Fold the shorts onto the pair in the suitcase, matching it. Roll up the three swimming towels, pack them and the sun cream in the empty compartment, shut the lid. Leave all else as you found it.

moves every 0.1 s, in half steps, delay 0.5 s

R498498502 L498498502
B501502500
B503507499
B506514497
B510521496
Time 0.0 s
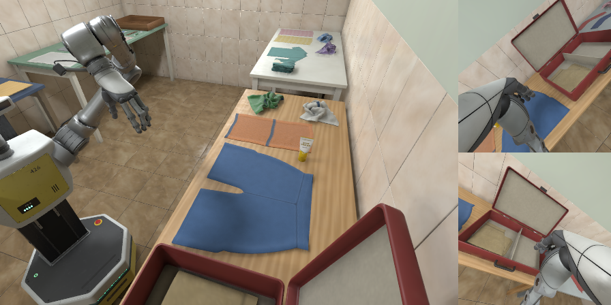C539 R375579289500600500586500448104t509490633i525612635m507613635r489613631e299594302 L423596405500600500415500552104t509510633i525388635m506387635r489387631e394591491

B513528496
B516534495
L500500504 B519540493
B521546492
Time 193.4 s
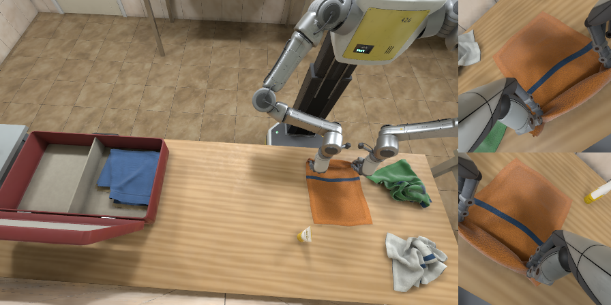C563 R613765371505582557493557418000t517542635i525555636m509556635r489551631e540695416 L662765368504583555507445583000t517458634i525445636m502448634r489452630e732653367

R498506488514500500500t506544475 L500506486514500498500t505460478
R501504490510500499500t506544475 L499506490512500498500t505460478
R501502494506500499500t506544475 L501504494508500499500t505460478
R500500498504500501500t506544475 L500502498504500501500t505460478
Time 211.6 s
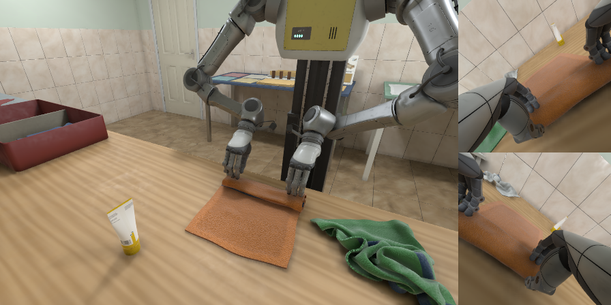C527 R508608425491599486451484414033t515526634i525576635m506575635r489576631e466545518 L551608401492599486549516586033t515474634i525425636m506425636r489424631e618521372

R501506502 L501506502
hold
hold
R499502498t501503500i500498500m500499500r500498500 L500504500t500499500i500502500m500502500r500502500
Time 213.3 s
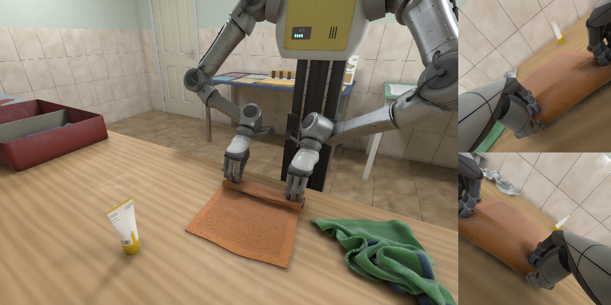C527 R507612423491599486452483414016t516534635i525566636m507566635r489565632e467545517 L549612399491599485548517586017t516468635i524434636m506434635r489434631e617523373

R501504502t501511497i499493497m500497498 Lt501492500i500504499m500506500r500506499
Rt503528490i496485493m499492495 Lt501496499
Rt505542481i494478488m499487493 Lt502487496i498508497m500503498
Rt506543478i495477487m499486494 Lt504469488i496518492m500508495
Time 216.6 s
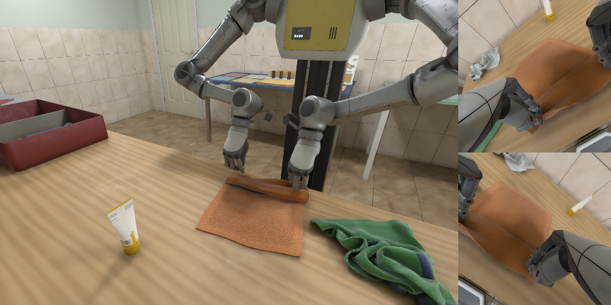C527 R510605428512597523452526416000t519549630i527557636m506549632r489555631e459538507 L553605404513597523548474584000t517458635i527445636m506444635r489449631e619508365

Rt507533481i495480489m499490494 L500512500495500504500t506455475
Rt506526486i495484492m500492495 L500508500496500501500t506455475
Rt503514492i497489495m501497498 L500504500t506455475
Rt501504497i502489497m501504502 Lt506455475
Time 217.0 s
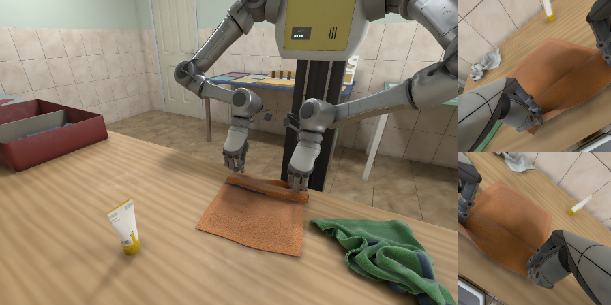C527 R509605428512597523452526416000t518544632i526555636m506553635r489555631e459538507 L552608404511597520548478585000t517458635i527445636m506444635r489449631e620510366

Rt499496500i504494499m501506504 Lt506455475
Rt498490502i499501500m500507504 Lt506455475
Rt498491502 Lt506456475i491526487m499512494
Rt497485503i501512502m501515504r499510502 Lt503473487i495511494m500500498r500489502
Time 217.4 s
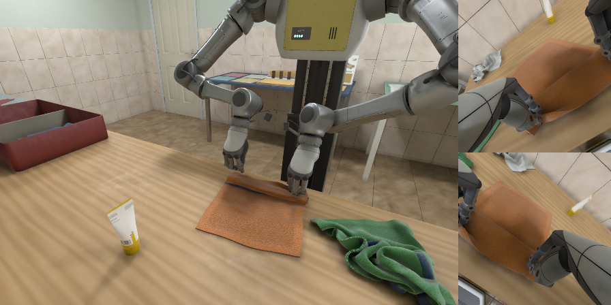C527 R509605428512597523452526416000t519551629i525556636m504547631r489555631e459538507 L552610403509598516548482586000t517458635i527445636m506444635r489449631e620514367

R502496499498500501500t495471503i503531504m501525504r499526503 L503498501t497507499i500484502m501477502r500472503
R502494499496500501500t494463501i502544502m500535501r500537500 Lt494533499i502464501m502464501r500462501
R500494500495500504500t495471500i501532501m500532499r501527499 L502496499t494539499i500459499m501467501r500464498
R500494500493500505500i498520497 Lt495531498i498465494m500474498r500474496
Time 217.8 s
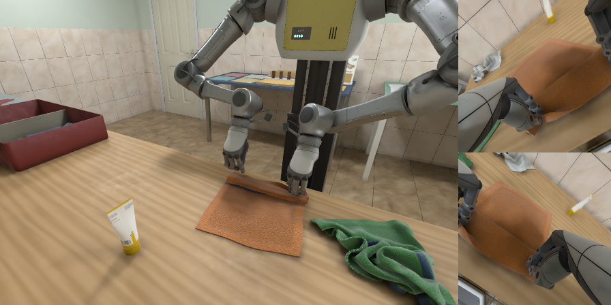C527 R509605428512597523452526416000t518547629i527555636m506549633r489555631e459538507 L552611403509598515548482586000t517458635i527445636m506444635r489449631e619514368

R500492500493500505500t499496500m500509499r500507499 L502500499t498511499i496474493m500480498r500483496
R499492498493500505500 Li497483494m500485498r500490497
R501492497492500503500t500501501i499501499 L500498500t500499500
R502492499492500503500i499499499 L501496502498500501500t500499500i499496499m500497500r500499500
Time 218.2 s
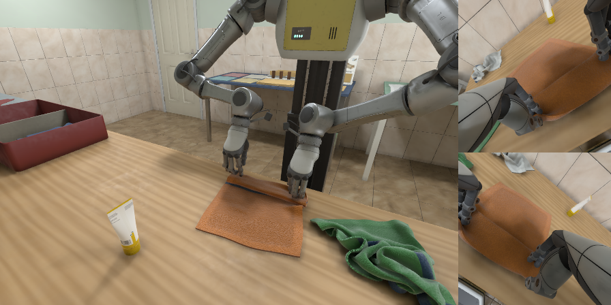C527 R509604428512597521452525416043t513518633i528579640m507576638r488580634e459538507 L552610403509598515548482586021t516467635i526433639m506426636r489424634e620514367

R500492500493500505500 L501494502i500501502m500500501r500502501
R500490500493500505500t500501500 L500492500497500503500i501504503m500503502r500506502
R502490499493500505500t500502500i500500499 L500488500495500504500i502509504m500505502r500507502e497494497
R502492499493500505500 L500484500493500505500i502509503m500506501
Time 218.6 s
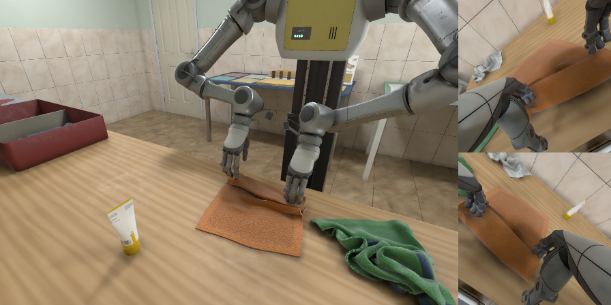C527 R509603427509598517451519415077t511503633i526598637m507596636r489596632e460539508 L552610403509598515549483586083t511496634i523396631m506397633r489397629e620513367

R502492499492500503500 L500482500491500505500m500506500r500503501
R500492500491500503500 L502484499491500505500m500505500
R500492500491500505500 L502482499493500505500
R502492499493500505500 L499482498493500505500
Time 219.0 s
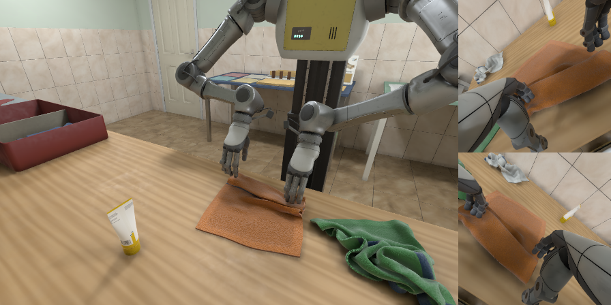C527 R509601427506599511451513414076t511504633i525597636m507596636r489597632e460539510 L552609403508599513549485586084t511495634i523394632m506395634r489397630e620513367

R502492499493500505500 L499482498491500505500
R499492498493500505500 L499482498491500503500
R499492498493500505500 L500482500491500503500e491496499
R500492500493500505500 L498482501491500505500e491496499
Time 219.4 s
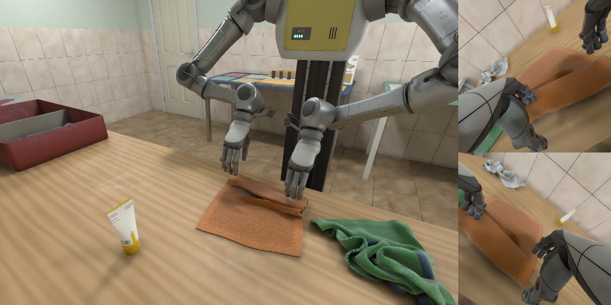C527 R508600426503600505450506413075t511505633i525597635m507596636r489597632e460540512 L551605402504600507549492587076t511495634i525403635m506402635r489403631e620513367

R500494500492500503500 L498484501491500505500
R502494499492500503500 L499486498493500505500
R502494499495500504500 L501488497495500504500
R502494499497500503500 L502490499494500502500
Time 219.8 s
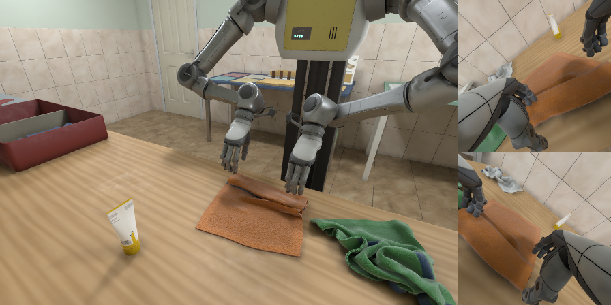C527 R508598425500600500450500413075t511506633i525597635m507596636r489597632e461541513 L551601401501600501549498587076t511495634i525403635m506404635r489403631e620513367

Re495494498 L501492502
R501498502498500501500 L501496502498500501500
hold
hold
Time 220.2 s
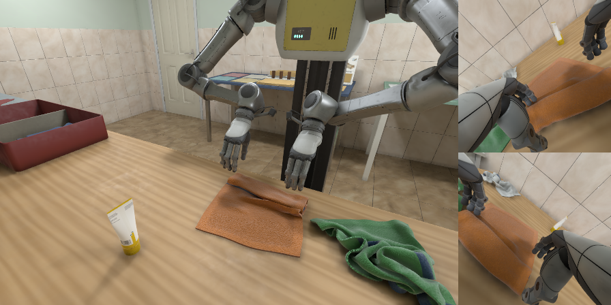C527 R508597425497600494450494413075t511506633i525597635m507596636r489597632e461541514 L550598401497600495549506587076t511495634i525403635m506404635r489403631e619513367

hold
R503500501t501505501i500496500m500497500r500497500 L501500497500502500500t500497500i500503500m500503500r500503500
R504504501500504500500t501507501i500494500m500495500r500496500 L499504492500504500500t500493500i500506500m500502500
R506508500502506499500r500496500 L498506488502506499500t500499500i500503500r500501500
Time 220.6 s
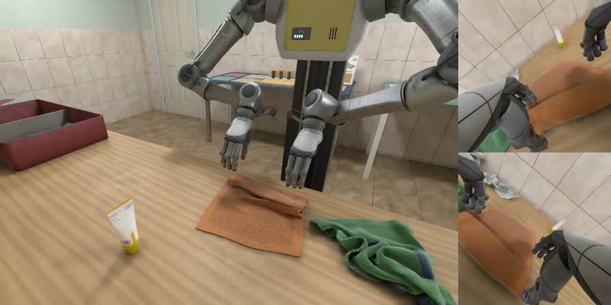C527 R508596424496600493451491413075t511506633i525597635m507596636r489597632e461541514 L550596400496600492549509587076t511495634i525403635m506404635r489403631e619513367

R506510500502508499500t501504500i500495500m500495500r500495500 L497508484502508499500t500498500i500502500m500501500r500501500
R506512500500510500500i499497500m500498499r500496500 L495512480502510499500t500501500i500499500e504482492
R509516501500510500500t501514499i499491500m500495499 L495516479502510499500e502482493
R509518501502512499500t500501500i500499500m500499500 L495518480502512499500e504484492
R506518500502512499500t500498500 L497518484502512499500e504490494
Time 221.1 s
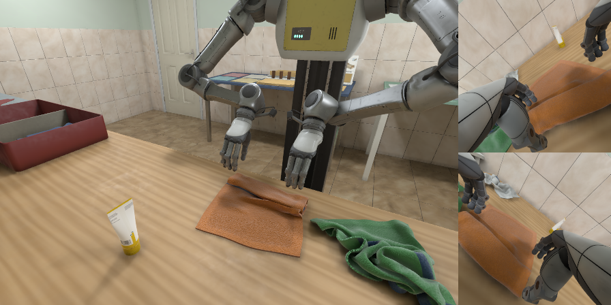C527 R508597424496600492450491414070t512508634i525595635m507595636r489595632e462542514 L550597400496600492550509586073t511494634i525405635m506405635r489404631e619512367

R504518501502512499500 L500518487502512499500e505494496
R503520501502512499500 L501520491502510499500e504496499
R503522501 L501520497500506500500
R503522501e503502497 L501522502
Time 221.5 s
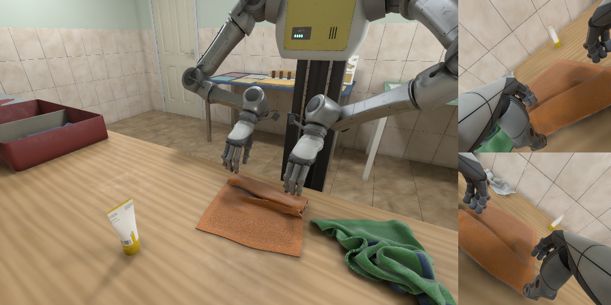C527 R509600424496600494444492418056t513516634i525587635m506589635r489590632e466545513 L549600395496600494556507582069t512491634i525407635m506406635r489406631e620509365

R501524502e501502496 L501524502
R501524502e504504499 L501524502
R503522501e504504501 L501522502
R501518502 L501518502
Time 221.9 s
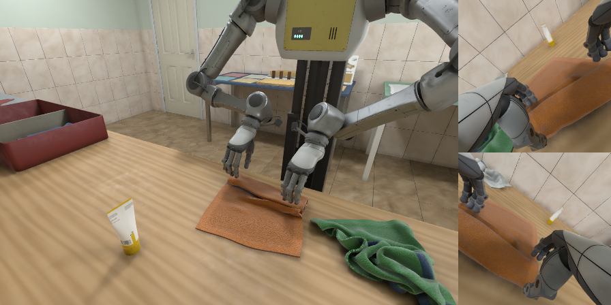C527 R510605424496600496436494423058t513514634i525588635m506588635r489589632e470549513 L548605392497600496564505577069t512491634i525407635m506406635r489406631e621508365

R501512502 L501514502
R501510502 L503512501
hold
R501504502 Li500500501
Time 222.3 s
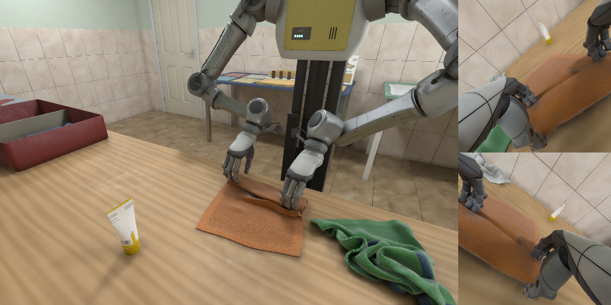C527 R510610424496600496436494424058t513514634i525588635m506588635r489589632e471549512 L548609392497600496564505577069t512491634i525407635m506406635r489406631e621511366

hold
hold
R503504497t500502500i500498500m500499500r500498500 L504500494t500499500i500501500m500502500r500502500
R506504492t501505500i500495500m500496500r500495500 L507500489t501496500i500503500m500505500r500505500
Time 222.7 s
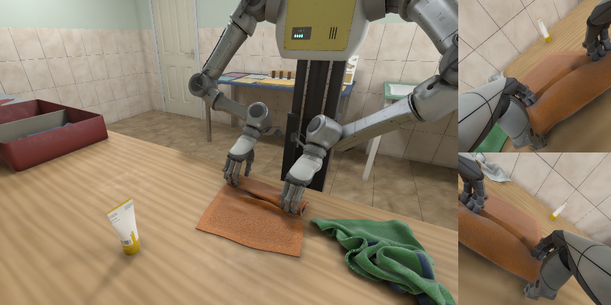C527 R510613424496600495436494424058t513514634i525588635m506588635r489589632e472550513 L548614392497600496564505577069t512491634i525407635m506406635r489406631e620514367

R506504492i500495500m500496501 L504502488i500504500
R502502493501500497500t501504500i500495500m500496501r500495500 L501500491t501496500i500504500m500505500r500505500
R499502496t501504500i500495500m500496501r500495500 L498500494t501496500i500504500m500505500r500505500
R497504497i500496500m501496501r500495500 L499500496t501496500i500505500m500505500r500505500
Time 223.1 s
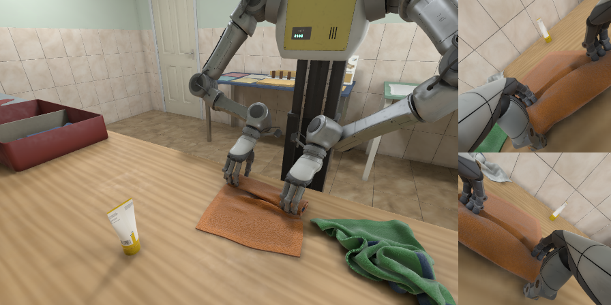C527 R510613424496600495436493424057t513514634i525588635m506588635r489589632e472550513 L548614392496600496564506576069t512491634i525406636m506406635r489406631e621514367

R497504497t501504500i500496500m501496500r500494500 L499500496t501496500i500505500m500505500r500505500
R497502497t501504500i500496500m500496500r500494500 L496500495t501496500i500505500m500504500r500505500
R497504497t501504500i500496501m500496501r500494500 L496500495t501496500i500505500m500504500r500505500e492492496
R497504497t501504500i500496500r500494500 L496500495t501496500i500505500m500504500r500505500
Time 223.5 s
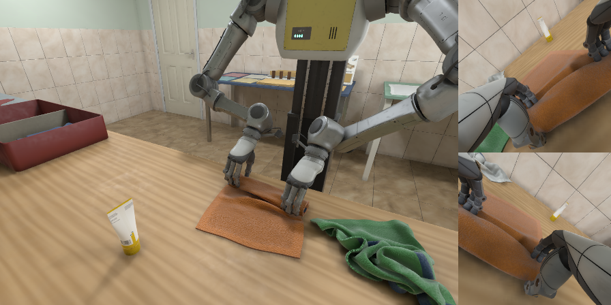C527 R510613422496600495435494424048t513519634i525583635m506583635r489584632e473551511 L548614390497600496564506576061t512488634i525410636m506411635r489411631e622513367

R497502497t501505500i500496500m500497501r500494500 L497500497t501496500i500505500m500504500r500505500
R497504499t501505500i500495500m500496501r500494500 L499500496t501495500i500505500m500504500r500505500
R497504497t501505500m500496501r500494499 L499500496i500505500m500504501r500505500
R497504497t501505500i500496500m500496501r500493499 L496500495t501495500i500506500m500504501r500505500
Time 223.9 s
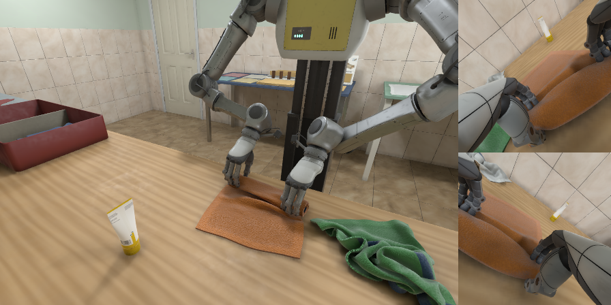C527 R509613421496600495435494424038t514522634i525577635m506577634r489576632e473550511 L547614389497600496564506577051t513484634i525416636m507418635r489418631e621513367

R499504498t501506500i500495500m500496501r500494500 L496500495t501495500i500506500m500504500r500505500
R497504499m500496500r500495500 L497500497t501495500i500506500m500505500r500505500
R497504497t501507499i500496500m500496500r500495500 L497500497t501495500i500506500m500505500r500505500
R497504497t501503499i500495500m500496500r500494499 L496500495t501495500i499506500m500505500r500505500
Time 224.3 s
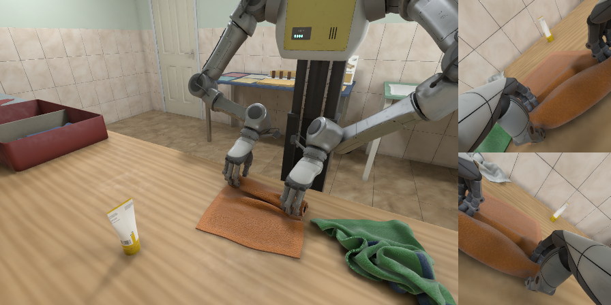C527 R509613420496600495436494424029t514526634i524572635m506571635r489570632e472550510 L547614388497600496564506577043t513481634i525421636m507422635r489424631e620512367

Rm500496501r500494500 L496500495t501495500i500506500m500505500r500505500
Ri500495500r500494500 L496500495t501494500i500507500m500505500r500506500
R501504502i500494500m501496501r500494500 L498500494t501494500i500507500m500505500r500506500
Rm501500500r500493499 L499500496t501493500i500507499m500505500r500506500
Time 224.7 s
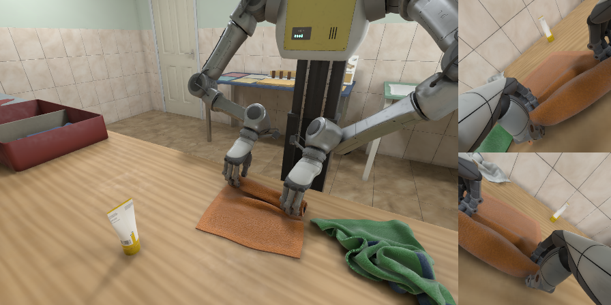C527 R508613419496600495436494424022t515528635i524567635m506566635r489563632e472550509 L546613387497600496564505577033t514476634i525427636m507428635r489430631e620512366

Ri500495499 L499500498t501492500i500508499m500505500r500506500
Rt502522495i499490496m500496498r500499499 Lt501497499i499508499m500505500r500506499
Rt504537487i497482491m499491496 L500500500m500506500r500507499
Rt506548479i495476488m499487495 Li499504499m500506499r500507499
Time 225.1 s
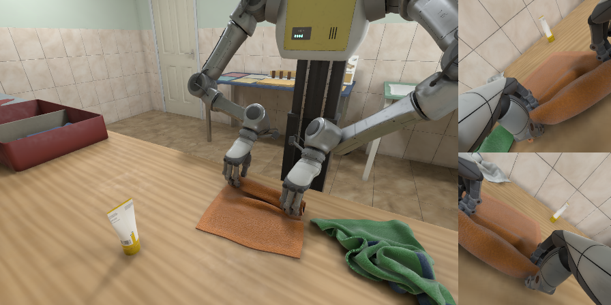C527 R507613418496600495436494424020t514526635i525563636m506562635r489558632e472550509 L545613386497600496564505577023t515473635i525434636m507434635r489436632e620511366

Rt506544479 Li500502499m500507499
Rt505542480 Lm500507499
Rt505542480i494477489m499488495r500492496
Rt505542480i494476489m499487495 Lt502487498i499505498m499504498
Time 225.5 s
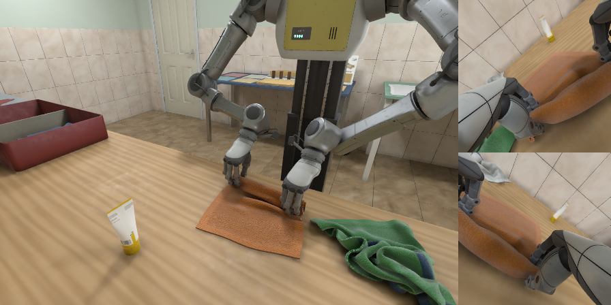C527 R507613418496600495436494424016t515528635i525560636m507561634r489555632e472550509 L544613385497600496564505577018t515473635i525440636m507438636r489442632e620511366

Rt506543480 Lt503470491i497514494m499508495
Rt506544479i494475488m500487495r500495498 Lt506456483i495522490m499512493
Rt506544479i495474487m500487494 Lt506453479i495523488m499514492
Rt506545478m499486494 Lt506456480r500508496
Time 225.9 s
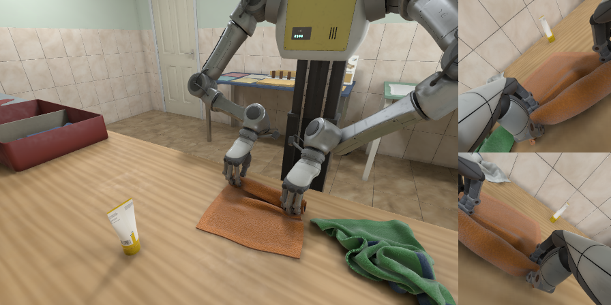C527 R507613418496600495436494424009t516533634i526558635m507560634r489557632e472550509 L544613385497600496564505577017t514475635i525441636m507443636r489447632e619511366

Rt506545478r501494498 Lt506456479i494523488m497515492
Rt506545478 Lt506455479i495524488
R500504506502498499500t506545478i494474487 L505498509502498499500t506455479m496516492
R501500508502494499500t506545478r500494497e486490496 L511494519502494499500t506454478i494525488e498502501
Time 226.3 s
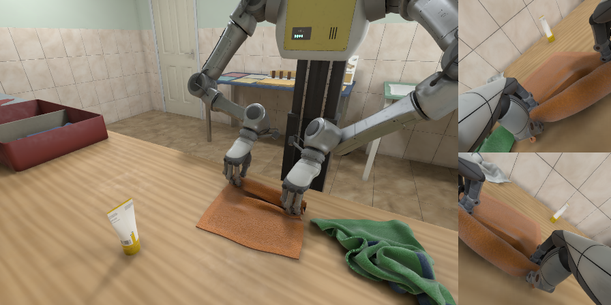C527 R507613418496600495436494424009t516533634i525558636m507558634r488555631e472550509 L544613385497600496564505577009t515469634i525445635m508444636r489445632e619511366

R501496510504488499500t506546478 L518492532502490499500t506454478m496517492e497506503
R501490510505484496500t506546478i494474487m500486494 L523488541501486497500t506453478i494526487e500512506
R503486509507480495500t506546478 L524484543503480497500t507452478e501516508
R501486508509478495500t506546478 L522484537505476496500t507452477m497516491e499516509
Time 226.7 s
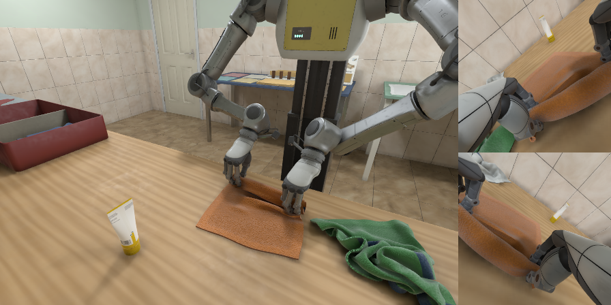C527 R507613418497600495436494424009t516533634i525557636m506558635r489554631e472550509 L544613385497600496564505577008t515468634i525445635m510444636r489446632e619511366

R500486500514484491500t507547478i494473487 L512488521512482492500t507451477i493525487e496498499
R496490495519492487500t507547477m496486493 L501490502519492487500t507451477
R497490492523498486500t507548477 L497492492524500485500t507451477
R495492491525500487500t507549476i493473486m497485493 L497492491525500487500t507449476r500506497
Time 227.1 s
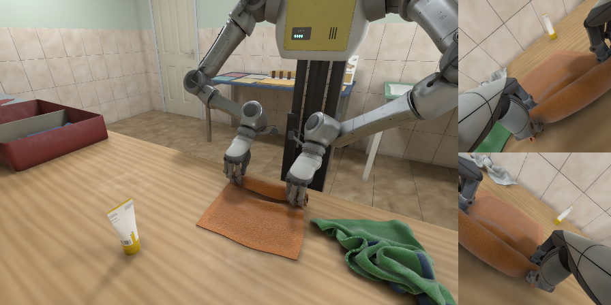C527 R508611419498600497442497419008t516533634i525557636m507557635r489553631e468546509 L548612391498600498559503581008t515470634i524446635m508445636r489447632e620512367

R495492491525500487500t507549476 L495492491525500487500t507449476
R495492491525500487500t507549476 L495494491525500487500t507449476e482458485
R495496491525500487500t507550476 L494494489524500485500t507449476
R494496489525500487500t507550476 L494496489524500485500t507449476m497515492
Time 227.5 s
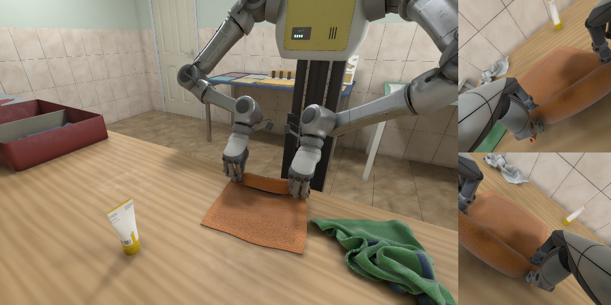C527 R508609420504600507452509413008t515532635i525556636m509557635r489552631e462541506 L550609396504600507548492587007t515470635i525448635m508446636r489447631e619512367

R494496489525500487500t507550476 L494498489525500487500t507449476
R494500489525500487500t507551476 L496498489525500487500t507448476
R496502489524500485500t507551476e499478454 L495500487524500485500t507448476
R494502489524500485500t507551475 L494502489524500485500t507448476
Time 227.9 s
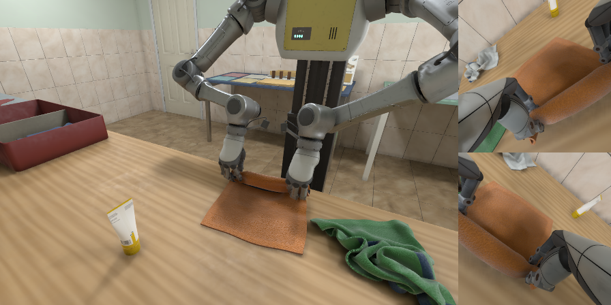C527 R507608418516595528454532417007t515531635i526554636m502555635r488550630e459537498 L549608395515595528546468583007t515471635i525449635m508447636r488448631e618504363

R492502488525500487500t507552475 L494504489524498485500t507448475
R493504487525500487500t507551475 L493504487524498485500t507448475
R495504491521500488500t507551475 L495504491521500488500t507448475
R497504492518500490500t507551475 L495504493518500490500t507448475
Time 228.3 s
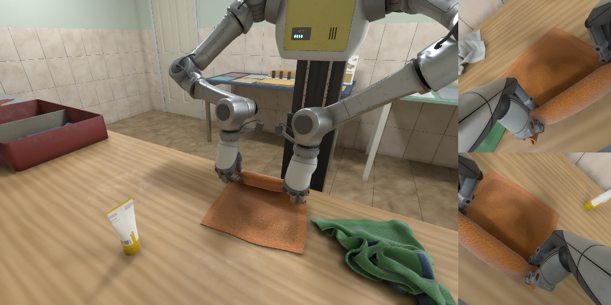C527 R506608417525585545458552425007t515530635i526554636m502554635r489550629e458533490 L548607393525586545542448575007t515471635i525450634m507447635r488449630e613497362

R498502494513500493500t507552475 L498504494514500491500t507448476e478508510
R499500496509498495500t507552475 L499502498511500494500t507448476
R499500498t507552475 Lt507448476
R500500500502500499500t507552475 L503498501t507448476
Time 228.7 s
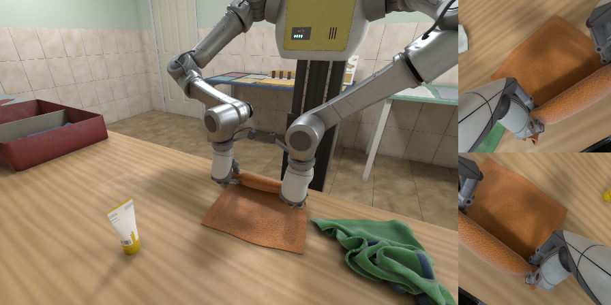C527 R504608414534572560465569437007t515530635i526553635m502554635r489550629e459530480 L547608391533573560535431564006t515471635i525450634m507448635r488449630e606493362

Rt507552475 Lt507448475
R501498502t507552475 Lt507448475
Rt507552475 L501500502502500499500t507448475
Rt507552475 Lt507448475
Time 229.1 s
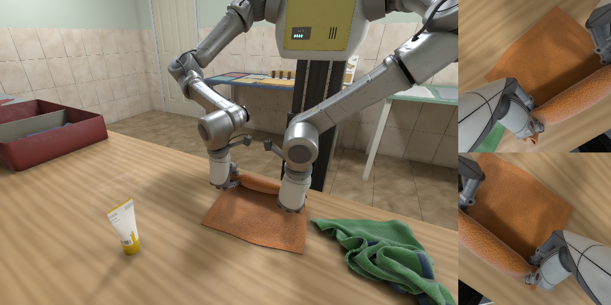C527 R504609413537565567469576443007t515530636i526553635m502554635r489550629e462529475 L546609390537565567531424557006t515471636i525450634m507448635r488450630e602495364

Rt507552475 Lt507448475
Rt507552475 L503498501t507448475
Rt507551476i493477488r500499499 Lt507449476i493521488m498513493r500503499
R501496502t505538485i496488494m504494496r500506501 L503496501t505462485i497509495m499504496r500495500
Rt501514496i499508500m504510501r500515502 L502494499t501486495i501488501m499487500r500488501
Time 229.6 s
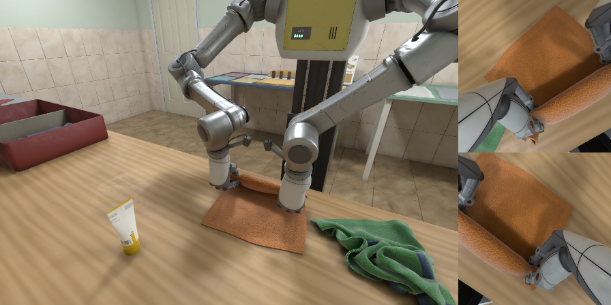C527 R504609413537564567469577444007t515530636i526553635m502554635r489550629e462529474 L546609390537564567531424556006t515471636i525450634m507448635r488450630e602495364

R500494500t500498499i500519501m503519501r500519502 L500494500t500502499i501477502m499483500r500475502
R500492500t499494499i500519499m501518500r500514500 L500492500t499506499i500479500m499484499r501480500
R500492500t499492499i499515497m501514498r500513500 Lt498509500i498483498m500485499r501486499
Ri499508498m501506499r500507500 L502494499i499494499m500492500r500496499
Rt500499500i500501500m501500500 Lt500501500i499500500m500498501r500500501
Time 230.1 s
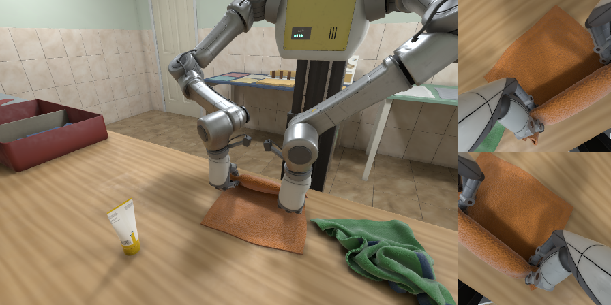C527 R504609413537564567469577444008t515530636i525554636m503555635r488552630e462529474 L546609390537564567531423556006t515470636i525449635m508447635r488448630e602495364

Ri501497501m500497500 L501498502i501503501r500501501
Lt501491499i500501500m500500499r500502500
Rt500501500m499499500 Lt501484497i500504499m500502499r500503500
Lt500501500i500501500m500501500r500501500
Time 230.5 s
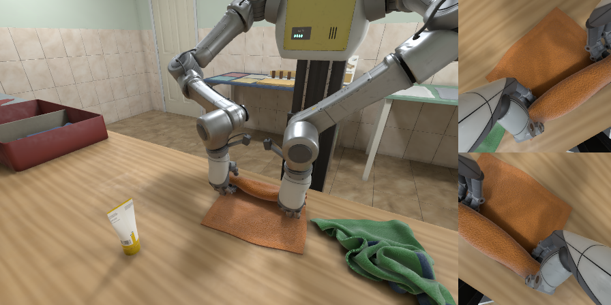C527 R503608413537564567469577444032t515527634i525575635m506576635r488572631e462528474 L546608389537564567531423556031t515473634i525425635m506427634r489424631e602494364

R499496496 L499498498t499507501r500499500
R497496491 L497498492498500501500
R492496484499500503500 L492496484
R488496479 L488494479498500501500
